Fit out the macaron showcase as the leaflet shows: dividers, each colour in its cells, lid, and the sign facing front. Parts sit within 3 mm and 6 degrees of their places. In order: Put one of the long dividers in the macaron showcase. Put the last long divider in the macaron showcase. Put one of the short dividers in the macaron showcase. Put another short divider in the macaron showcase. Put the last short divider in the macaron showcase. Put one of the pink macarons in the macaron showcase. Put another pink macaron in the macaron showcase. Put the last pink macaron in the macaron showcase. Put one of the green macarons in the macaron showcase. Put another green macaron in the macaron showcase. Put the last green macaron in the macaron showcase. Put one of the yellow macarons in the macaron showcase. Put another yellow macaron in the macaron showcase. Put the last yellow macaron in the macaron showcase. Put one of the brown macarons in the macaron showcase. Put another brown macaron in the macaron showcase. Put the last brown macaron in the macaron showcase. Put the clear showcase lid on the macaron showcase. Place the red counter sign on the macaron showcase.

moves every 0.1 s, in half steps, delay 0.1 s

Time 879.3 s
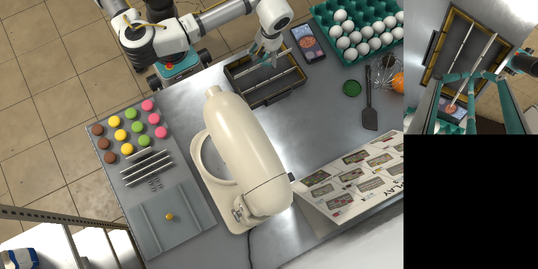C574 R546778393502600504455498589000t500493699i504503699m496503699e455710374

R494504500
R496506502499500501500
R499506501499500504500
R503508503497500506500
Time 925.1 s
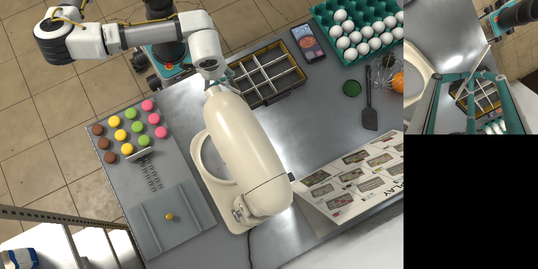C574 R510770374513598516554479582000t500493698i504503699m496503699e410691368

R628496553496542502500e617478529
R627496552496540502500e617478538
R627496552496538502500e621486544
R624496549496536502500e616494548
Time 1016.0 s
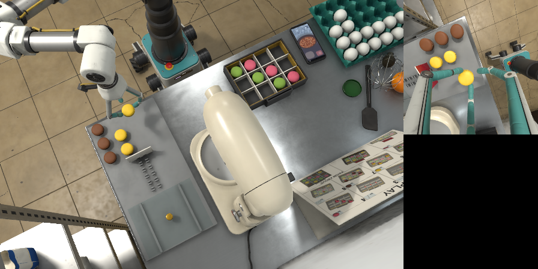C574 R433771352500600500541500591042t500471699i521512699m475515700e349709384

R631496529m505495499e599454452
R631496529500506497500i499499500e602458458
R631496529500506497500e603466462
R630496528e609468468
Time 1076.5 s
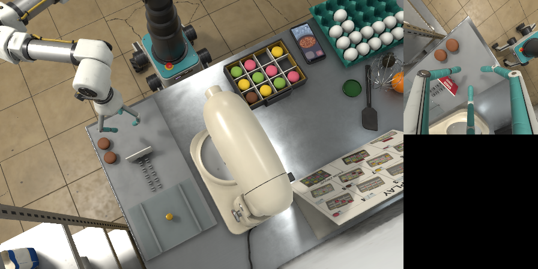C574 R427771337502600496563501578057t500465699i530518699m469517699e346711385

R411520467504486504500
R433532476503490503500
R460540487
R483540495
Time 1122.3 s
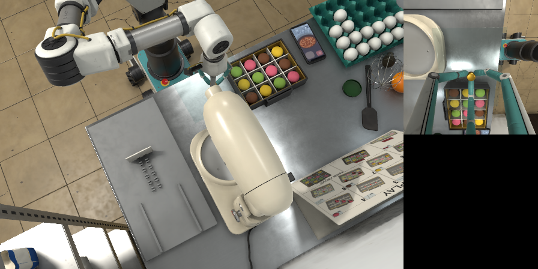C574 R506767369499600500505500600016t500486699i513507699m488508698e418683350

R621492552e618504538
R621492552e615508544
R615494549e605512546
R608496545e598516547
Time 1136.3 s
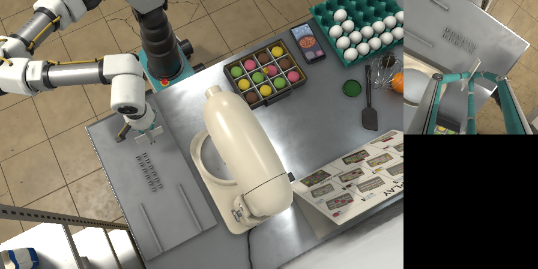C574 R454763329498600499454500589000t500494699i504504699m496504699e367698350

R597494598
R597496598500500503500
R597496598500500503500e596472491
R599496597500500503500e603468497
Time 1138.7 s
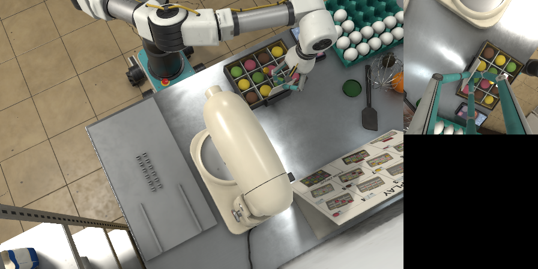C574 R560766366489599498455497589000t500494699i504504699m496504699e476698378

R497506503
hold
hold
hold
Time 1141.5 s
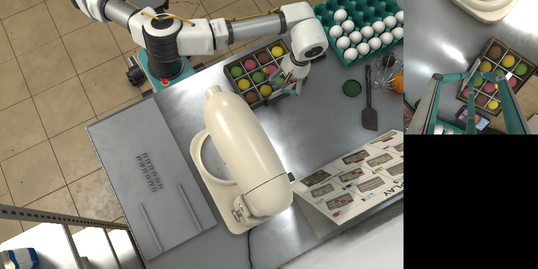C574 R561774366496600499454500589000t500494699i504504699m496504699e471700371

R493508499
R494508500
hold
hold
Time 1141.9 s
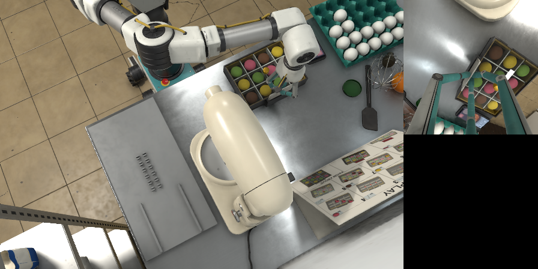C574 R560775366501600502454499589000t500494699i504504699m496504699e467701367

hold
Rt500512496i487491494m514491494
Rt500502499i498498499m502498499
Rt500499500i501500500m499500500
Rt500499500i501501500m499501500
Rt500499500i502501500m499501500
R500500503t500498500i502501500m498501500
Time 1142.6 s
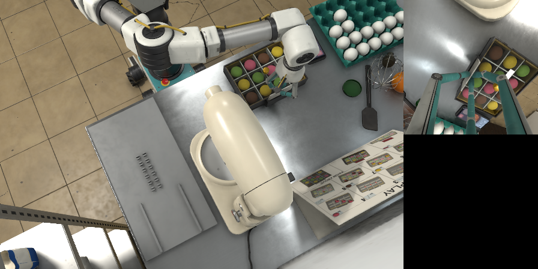C574 R560776366501600502454499589003t500491699i505505699m494505699e467701367

Rt500495500i506502500m495502500
Rt500495500m495502500
Rt500497500m496501500
hold
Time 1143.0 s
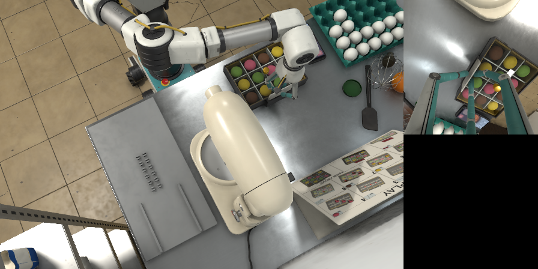C574 R560776366501600502454499589013t500486699i510507699m490507699e467701367

Ri501500500
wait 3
R500492503t500497500i503501500m498501500
R500482503t500492500i507504500m493504500
R500468503t500487500i511506500m488506500
R499456504t500485500i514508500m486508500e505478513
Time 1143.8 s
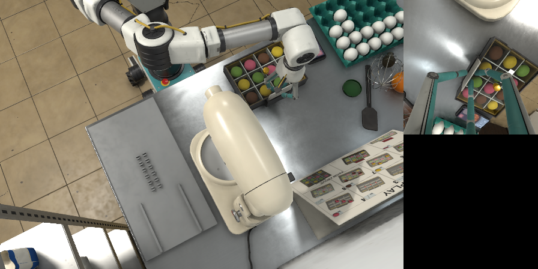C574 R560775366501600502454499589023t500482699i515509699m485509699e467701367

R496438507t500484500i515508500m485509500
R493422513t500487500i512507500m488507500
R487406529
R479400540e488448516
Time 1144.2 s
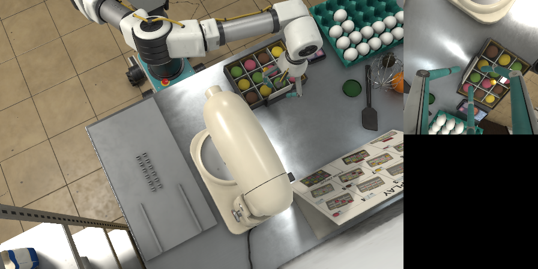C574 R559765366501600502454499589064t500461699i533519699m467519699e466696369

R476404549e482446516
R475416550e486452515
R479434543e491464513
R483450536
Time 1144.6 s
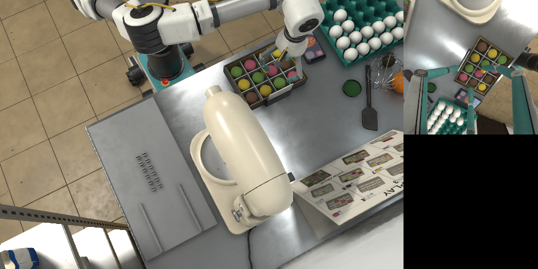C574 R556749374501600501454499589070t500459699i536521699m464521699e463686371

R487464526
R491474519
R495484512
hold
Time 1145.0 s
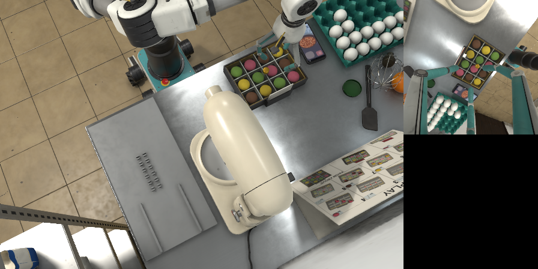C574 R553741378501600501454499589070t500459699i536521699m464521699e461682372

hold
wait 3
R502500504
hold
hold
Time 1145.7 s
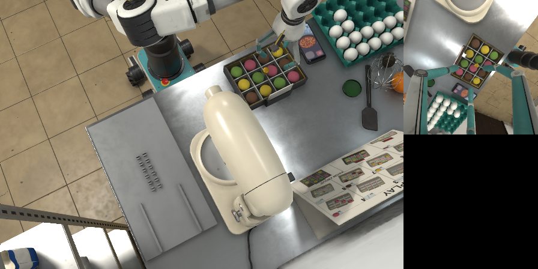C574 R553741379501600502454499589070t500459699i536521699m464521699e461681373

hold
hold
hold
hold
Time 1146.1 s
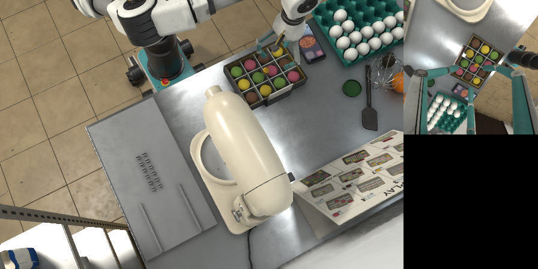C574 R553741379501600502454499589070t500459699i536521699m464521699e461681373

hold
hold
hold
hold
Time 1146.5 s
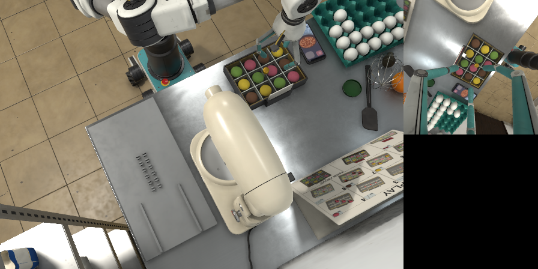C574 R553741379501600502454499589070t500459699i536521699m464521699e461681373

done
